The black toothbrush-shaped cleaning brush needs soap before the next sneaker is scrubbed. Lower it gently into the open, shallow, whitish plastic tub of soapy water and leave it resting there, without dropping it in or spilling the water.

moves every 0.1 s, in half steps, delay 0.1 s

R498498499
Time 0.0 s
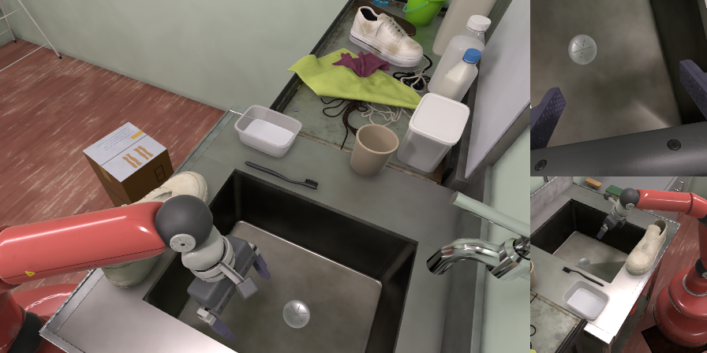C552 R498655299537591482450504414110e392622296

R498480499
R498450504499498497500
R499426515498496492500
R499412531497494489500
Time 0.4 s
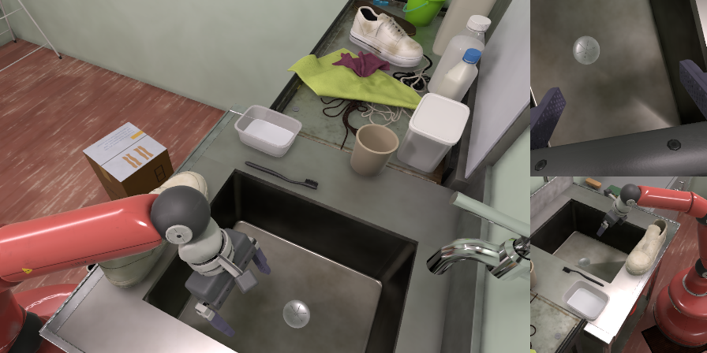C552 R498646301540590482451504413110e393622297

R498414551496492486500
R498428567495490484500
R496444584493490483500
R496458593491490482500
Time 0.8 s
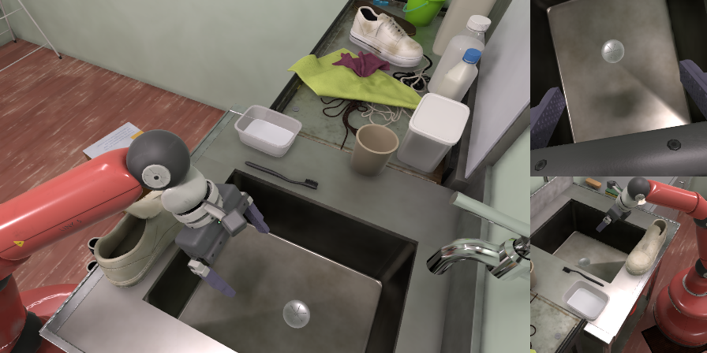C552 R497631313549585482457506410110e395623300

R496472597491490482500
R495482599491490482460
R495492599491490482460
R497500600492488480460
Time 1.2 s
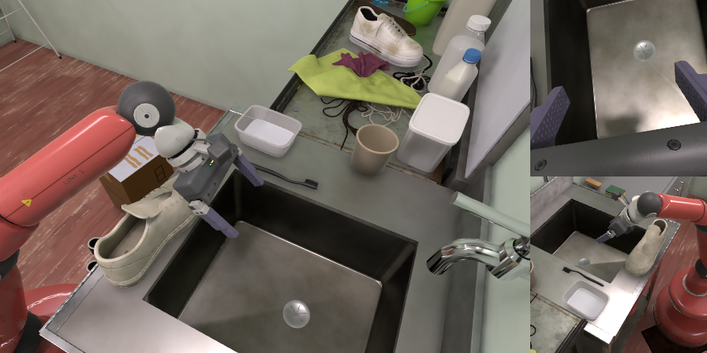C552 R496626337563575481465505406087e394623308

R496506597491488482461
R496512597491490482500
R497520596491490482500
R498530594491490482500
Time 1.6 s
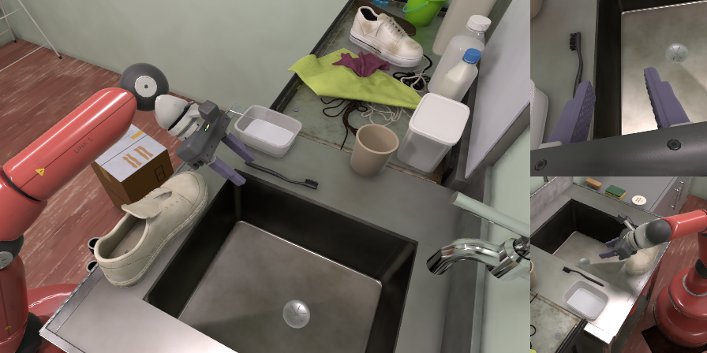C552 R495629359574564481474502404048e393624314

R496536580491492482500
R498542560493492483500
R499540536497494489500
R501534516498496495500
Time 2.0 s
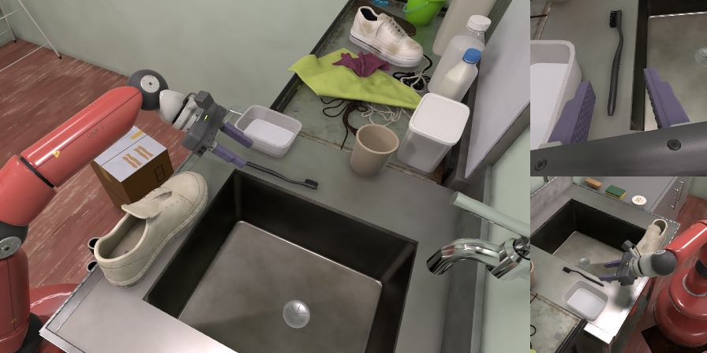C552 R495638373582554483479500402048e392624318

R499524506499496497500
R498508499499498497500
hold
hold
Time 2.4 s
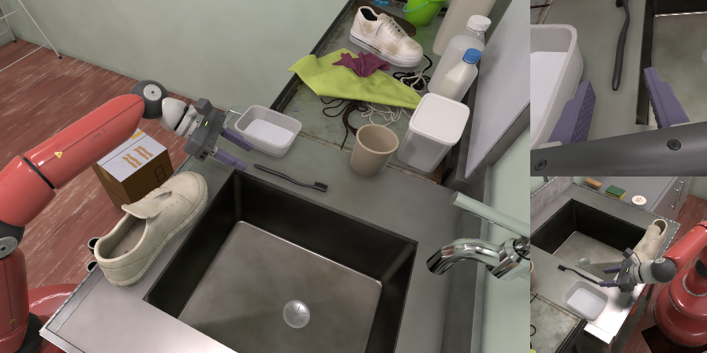C552 R495641374583553483481500402048e391624317

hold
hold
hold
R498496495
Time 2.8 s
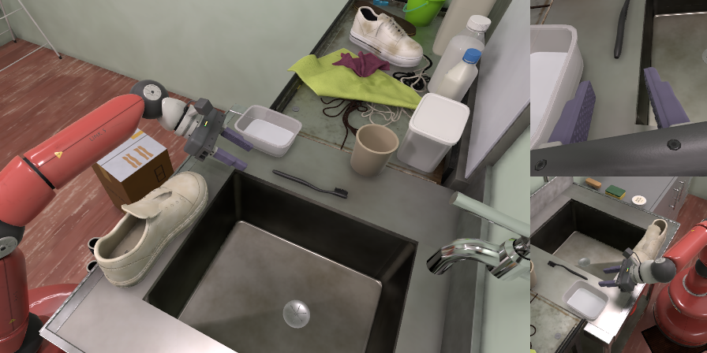C552 R495641374583553483481500402048e391624317

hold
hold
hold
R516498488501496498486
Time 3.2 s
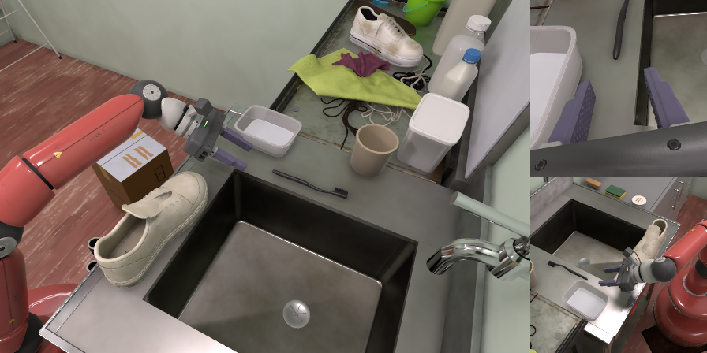C552 R495640374583553483481500402048e391624317

R536500474501490498500
R562500465500484496500
R577500466501480494500
R572510479501482494500
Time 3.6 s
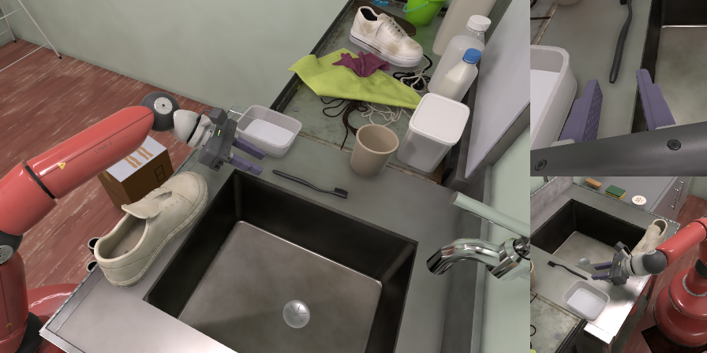C552 R507641368586550493491501400034e393624314

R557518494500486496500
R537524504499490497500
R518524505499494497500
R505518503501496498500
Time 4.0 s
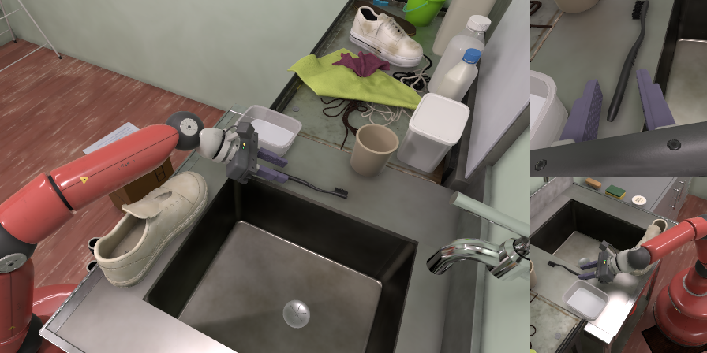C552 R516645368587549499499500400034e397625313

R502512501500498500500
R501506498
hold
hold
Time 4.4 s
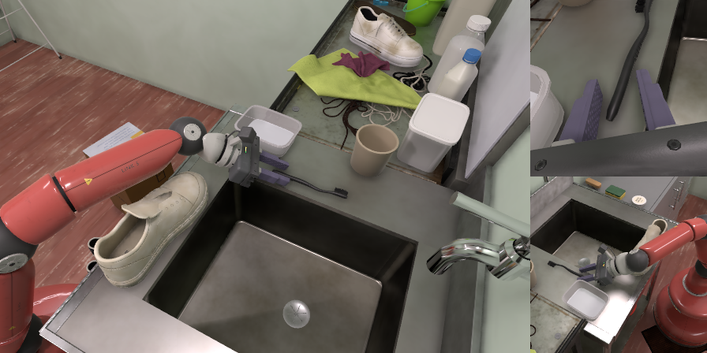C552 R517648369588548500500500400034e398625313

R496498498500500500466
hold
R499498497
hold
hold
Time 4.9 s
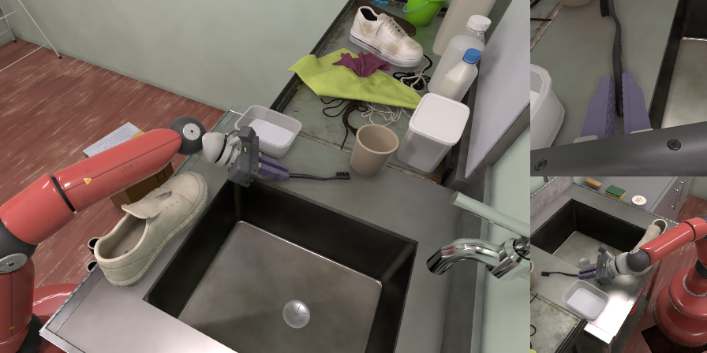C552 R517648369588548500500500400009e398625313

hold
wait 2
R496482498
R490462497501498503500
R474440507
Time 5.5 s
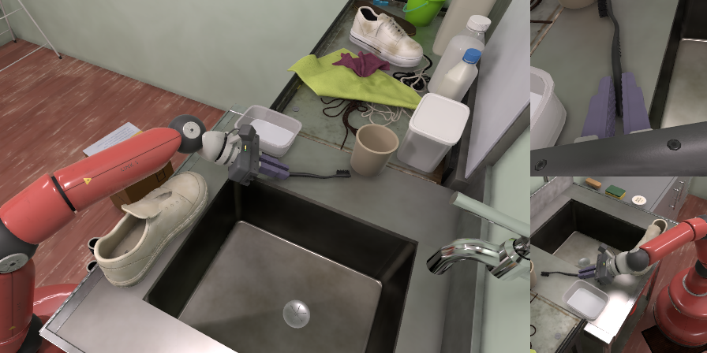C552 R516646369587549500500500400009e398625313

R458430519501498503500
R442436537500498504500
R433452550500496504500
R428466559499496506500
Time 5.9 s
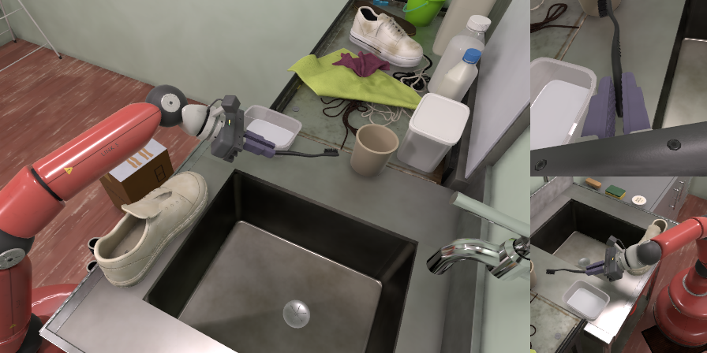C552 R505632377586552502503500400009e395625315

R427474565499498506500
R430484567501498507500
R435488563500496509500
R449490550500496509500
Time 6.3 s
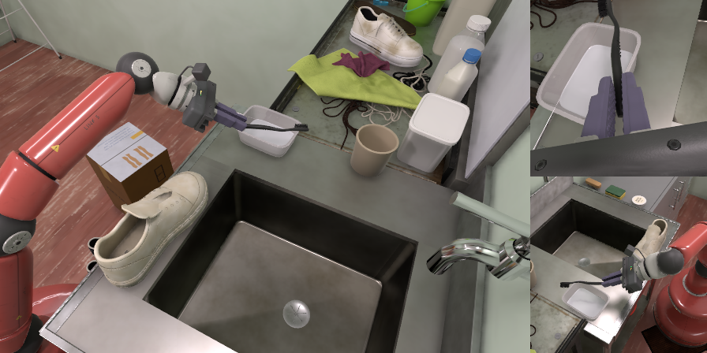C552 R489628391582557504505500400009e394626322

R464494533500498509500
R481496515
hold
hold
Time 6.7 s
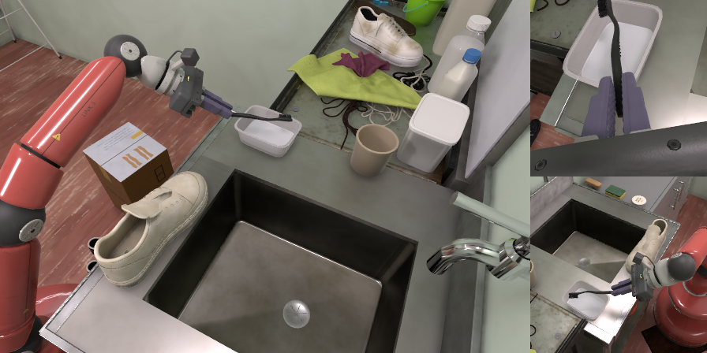C552 R484627396580560504506499400009e395628326

hold
R498502495502502505500
R495508493501502512500
R498514495498500517500
R504516497500500518500
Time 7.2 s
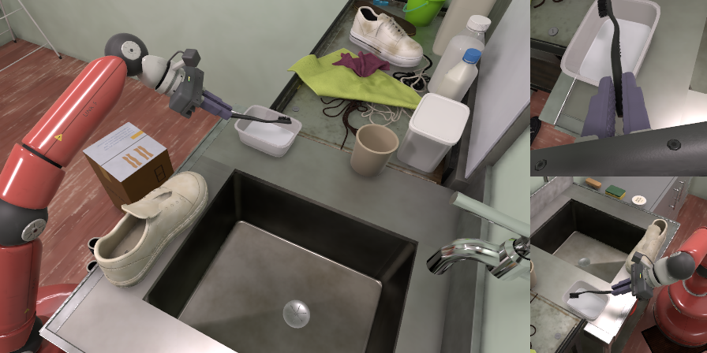C552 R484628395576564504505500400009e397629328

R507514499501500516500
R504512500501500512500
R504510500500498509500
R503508499499498506500
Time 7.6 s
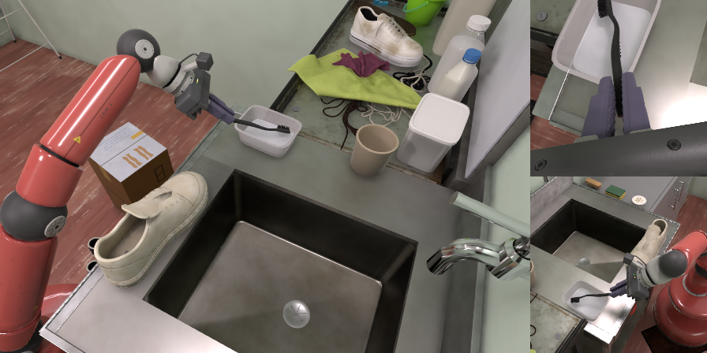C552 R485632396569572504505500400009e401632331

R503508499500500504500
R501504498501500503500
R499504497501500503500
R499504497
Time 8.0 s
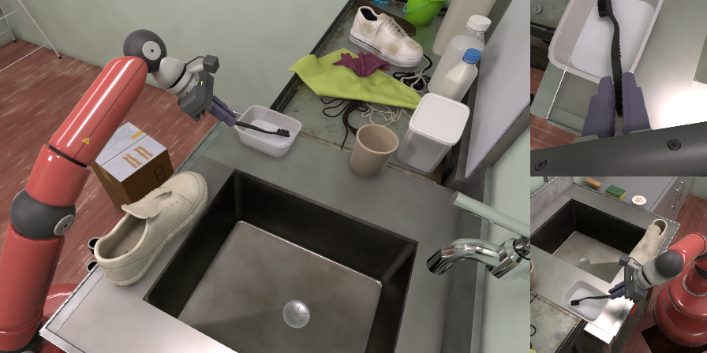C552 R486634396566575504506500400009e403634333

hold
R499502497
hold
hold
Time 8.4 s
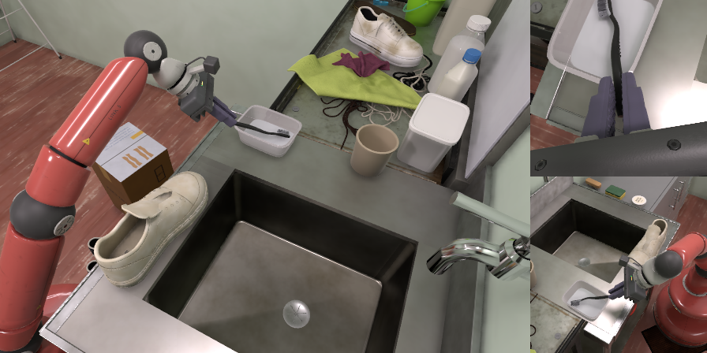C552 R486634396566575504506500400009e403634332

R499502497499500502516
hold
hold
hold
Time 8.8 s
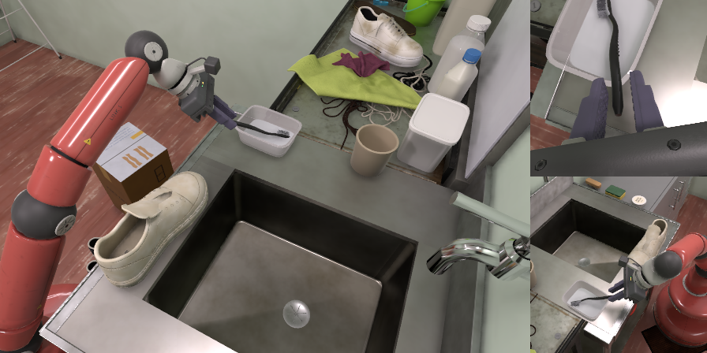C552 R486634396565576504506500400025e403634333

R497486496501500498500
R494466494503500495500
R483446484502500492540
R465432468501500489540
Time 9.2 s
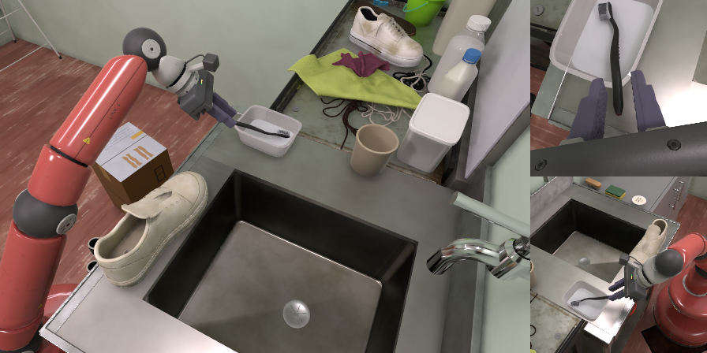C552 R485630395567574504506501400025e402634334

R455432460499500488540
R458440460499500488540
R471460473499500493540
R487482486501500498540
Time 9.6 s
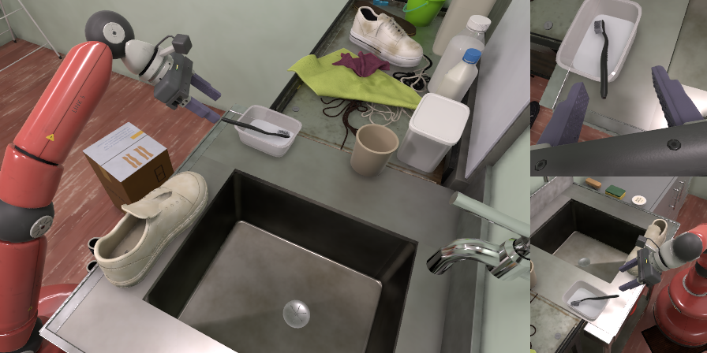C552 R477616388573568504506500400076e394628327

R497498496500500500527
hold
hold
hold
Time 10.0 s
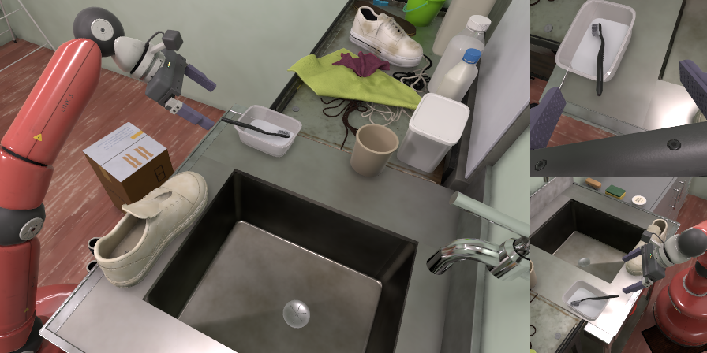C552 R476616387573568504506500400110e394628326

hold
hold
hold
hold
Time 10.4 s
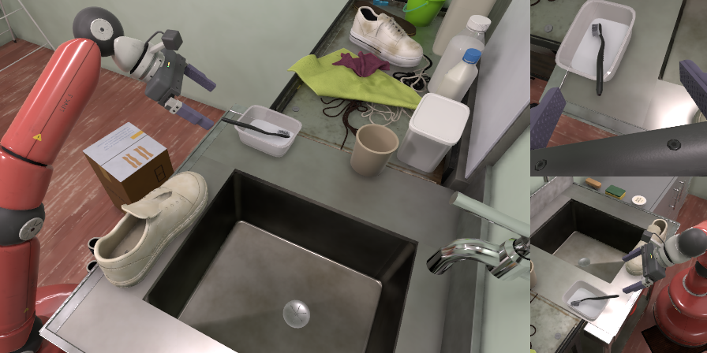C552 R476615387573568504506500400110e394628326

hold
hold
hold
hold
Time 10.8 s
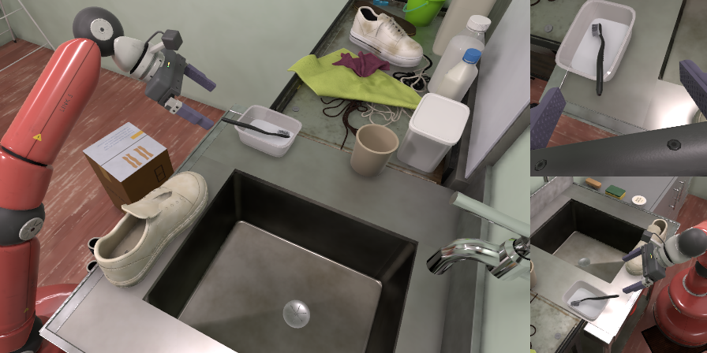C552 R476615387573568504506500400110e394628326

done
